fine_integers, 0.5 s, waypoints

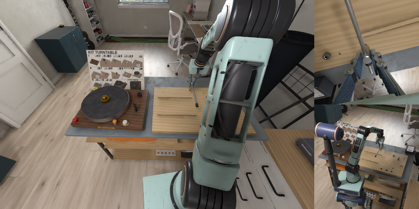R 595 -191 148, 26 -5 -96, 17 98 -1, 23. Base. Camera -2 124 640, 66 -9 -74, -14 -99 0
59537,-19108,14813,2476,28625,-440,2289,0,0,0

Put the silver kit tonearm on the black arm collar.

60932,360,16383,2639,28656,-397,1346,-16,17,0
